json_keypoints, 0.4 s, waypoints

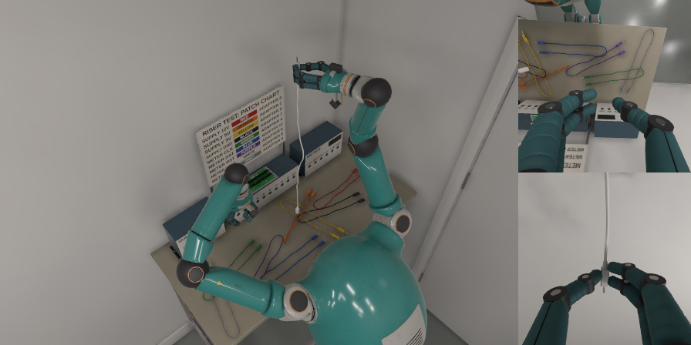R 373 -80 1674, 98 18 -9, -18 98 0, 6, tips 0 -12 145, 12 12 146, -12 11 146. L 369 187 1213, 5 1 -100, 0 100 1, 22, tips 0 20 145, 12 -19 147, -12 -19 147. Base. Camera -338 569 2305, 56 -38 -74, -62 -78 -8
{"right": {"points": [255.3, -101.9, 1684.8, 375.2, -92.8, 1674.4, 370.4, -67.2, 1674.5], "thumb": [0.0, -11.6, 145.0], "index": [11.5, 12.3, 145.7], "middle": [-11.5, 10.8, 146.4]}, "left": {"points": [362.7, 186.3, 1332.9, 368.9, 207.7, 1213.2, 368.9, 166.2, 1212.9], "thumb": [0.0, 19.6, 145.2], "index": [11.5, -19.0, 146.7], "middle": [-11.5, -19.0, 146.7]}, "base": [0.0, 0.0, 0.000]}

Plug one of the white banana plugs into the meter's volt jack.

{"right": {"points": [255.1, -101.7, 1685.0, 374.5, -89.5, 1674.6, 370.8, -69.9, 1674.7], "thumb": [0.0, 5.6, 136.9], "index": [11.5, -1.7, 139.6], "middle": [-11.5, -4.3, 140.1]}, "left": {"points": [362.7, 186.3, 1332.9, 368.9, 207.8, 1213.2, 368.9, 166.2, 1212.9], "index": [11.5, -19.2, 146.2], "middle": [-11.5, -19.2, 146.2]}}
